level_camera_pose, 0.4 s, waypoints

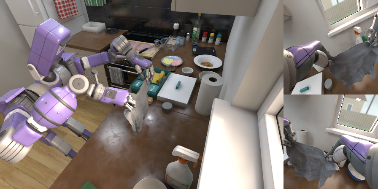R -65 476 482, 43 86 27, 87 -31 -39, 0, tips 17 38 125, 22 52 126, 7 51 126, -13 47 122. L 3 476 635, 19 93 -31, -87 31 39, 0, tips 14 -44 124, 22 -50 126, 5 -50 125, -12 -47 121. Base. Camera 754, -3 66 75, 100 5 0
R484619371543586527587469461000t500500500i500500500m500500500r500500500 L501619409519593469413531539000t500500500i500500500m500500500r500500500 B500500500

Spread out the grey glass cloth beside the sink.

R475620374537589527589476460000t504542476i497474487m498486493r500501500 L492620412513595471412524540000t507463478i496525487m500512493
